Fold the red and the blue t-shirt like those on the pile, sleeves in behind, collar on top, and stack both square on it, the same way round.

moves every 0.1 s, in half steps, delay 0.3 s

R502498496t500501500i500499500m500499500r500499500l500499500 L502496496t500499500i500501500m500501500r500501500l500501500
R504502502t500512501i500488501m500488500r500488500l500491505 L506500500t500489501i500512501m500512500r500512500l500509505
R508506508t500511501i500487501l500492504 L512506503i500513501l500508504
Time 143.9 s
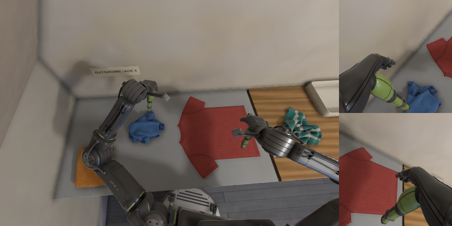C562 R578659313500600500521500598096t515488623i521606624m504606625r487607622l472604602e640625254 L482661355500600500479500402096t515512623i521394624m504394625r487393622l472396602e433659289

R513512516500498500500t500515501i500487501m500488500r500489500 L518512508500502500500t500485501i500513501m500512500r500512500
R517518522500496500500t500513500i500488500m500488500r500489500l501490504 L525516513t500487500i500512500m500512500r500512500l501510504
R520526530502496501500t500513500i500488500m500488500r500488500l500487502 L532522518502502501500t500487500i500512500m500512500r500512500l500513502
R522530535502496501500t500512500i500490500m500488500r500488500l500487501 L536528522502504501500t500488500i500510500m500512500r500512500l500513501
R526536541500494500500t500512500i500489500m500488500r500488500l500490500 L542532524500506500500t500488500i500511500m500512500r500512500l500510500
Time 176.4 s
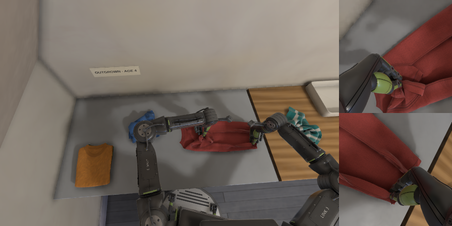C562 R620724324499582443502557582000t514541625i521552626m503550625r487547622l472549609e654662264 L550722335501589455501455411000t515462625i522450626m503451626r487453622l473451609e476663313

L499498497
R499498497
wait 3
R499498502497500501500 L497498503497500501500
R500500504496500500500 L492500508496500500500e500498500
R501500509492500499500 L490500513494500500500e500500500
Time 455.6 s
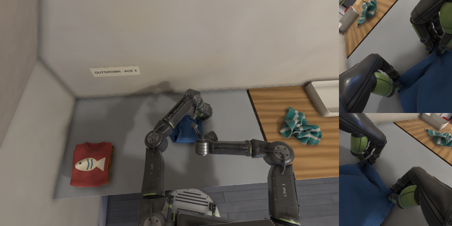C562 R551725331483595524589505545001t517536625i522553626m501551626r487547622l473549609e608664291 L551727361490600500401490514002t516466625i521448626m508450627r487453622l473451610e486682309

R489438500509494489500e481458494 L480436500502490484500
R489434500509492489500e480454492 L478432502501490481500
R489432500510490487500e479444487 L478430500501490481500
R492432499510490487500e477434482 L480430500501488481500
R494432500510492487500e482440480 L482430501502488479500
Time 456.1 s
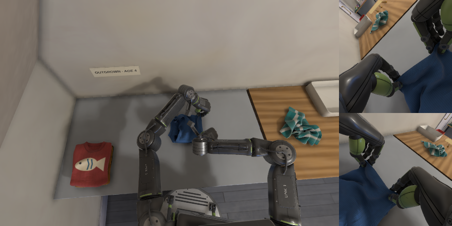C562 R549712331489595528587496549001t517536625i522553626m501551626r487547622l473549609e604655290 L547714361502600501400502509002t516465625i521448626m508450627r487453622l473451610e477680309

R497432501510488487500e492454482 L484432502504486480500
R501434503512484488500e503462482 L487432501504482480500
R507434503514482488500e515462480 L488432502504478480500
R513434505516480487500i497476489 L490434502504476480500
R515434506516478487500 L490434502506476481500e460486486
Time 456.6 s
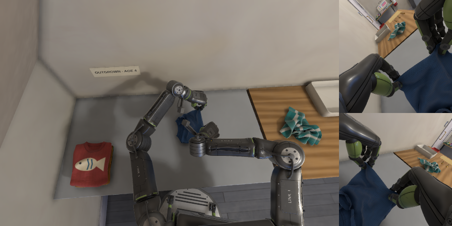C562 R547694332498593536581481556001t517536625i522553627m501551626r487547622l473549609e600641285 L543696362520598504402520498002t516465624i521447626m508449627r487453622l473451610e466677307

R517438507514478488500 L493440501506476481500e466488488
R518444508514478488500 L495444502508476482500
R522448509515478489500 L497450503508474482500
R526454511515478491500 L501454503509474484500
R528456510514476493500 L506456500510474487500
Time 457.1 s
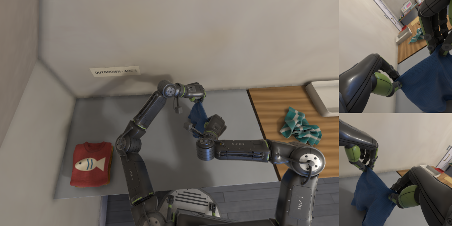C562 R549678334500588547568466565001t517537625i521554627m501551626r487547622l473549609e606631280 L540680364534593514409537481002t516465624i521447626m508449627r487453622l473451610e456675304

R532460511513476495500 L513458501510474487500
R534462512512478496500 L514462502510474487500
R534470512512480496500 L514470502509476489500
R530474510512482496500 L514474502508480490500
R527480509510486498500 L513480501508482492500m497515492
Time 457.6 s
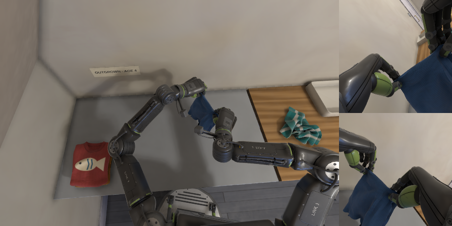C562 R556664338496581558547450573000t518537625i521554627m501551626r487547622l473549609e619627273 L541666365543584532424553463002t515465624i521447626m508448628r487453622l473451610e450673301

R525484508508488497500 L513484499505486493500
R520488504505490498500 L512488498504490495500
R514492502503492499500 L507492499504492495500e502494501
R509496499503496499500 L505494498
L501496498
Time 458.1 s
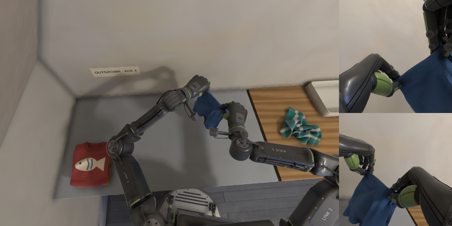C562 R563658342490575565534442573000t518538625i521555627m501551626r487547622l473549609e632629268 L545659367543578545436562454002t514464624i521447626m505448628r487453622l473451610e450671301

hold
hold
hold
hold
hold
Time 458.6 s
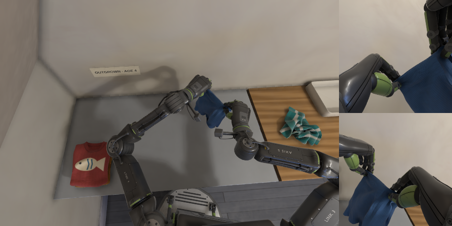C562 R565657342488574566531440574000t518538625i521555627m501551626r487547622l473549609e635630267 L546658367543576548439564453002t513464624i521447626m504448628r487453622l473451610e450670301

hold
hold
hold
hold
hold
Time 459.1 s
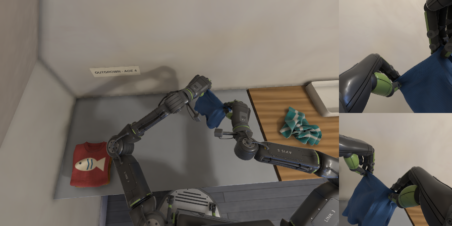C562 R565657342488574566531440574000t518538625i521555627m501551626r487547622l473549609e635630267 L546659367543576548439564453002t514464624i521447626m504448628r487453622l473451610e450670301

hold
hold
hold
hold
hold
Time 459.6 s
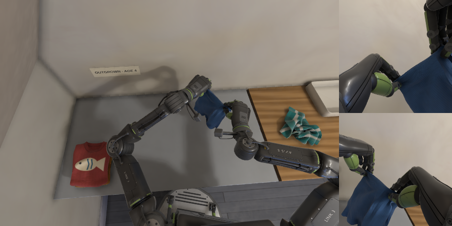C562 R565657342488574566531440574000t518538625i521555627m501551626r487547622l473549609e635630267 L546659367543576548439564453002t514464624i521447626m504448628r487453622l473451610e450670301

hold
hold
hold
hold
hold
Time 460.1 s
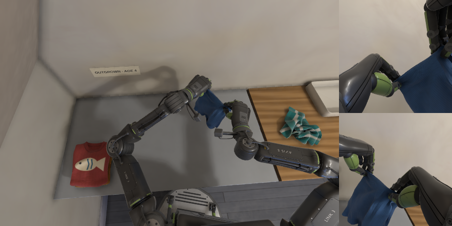C562 R565657342488574566531440574000t518538625i521555627m501551626r487547622l473549609e635630267 L546659367543576548439564453002t514464624i521447626m504448628r487453622l473451610e450670301

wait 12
B500500504
B499501514
B499502526
R497496497 B499503536
B498504546
B497505556
B497506564
